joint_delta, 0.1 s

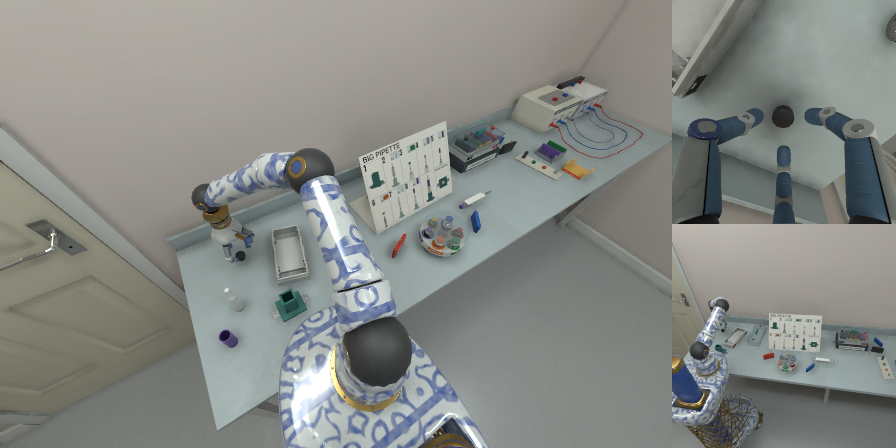R joints 15 65 53 83 -57 60 -39, 581 153 864, 1 -1 -100, -1 100 -1, 54, tips 0 -35 146, 30 18 147, -30 17 146. Torso joints 579. Base. Camera 5 112 1597, 53 -32 -78, -52 -86 0

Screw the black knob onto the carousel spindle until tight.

R492516489492493489501491t500504500i496497500m504498500 B500500500
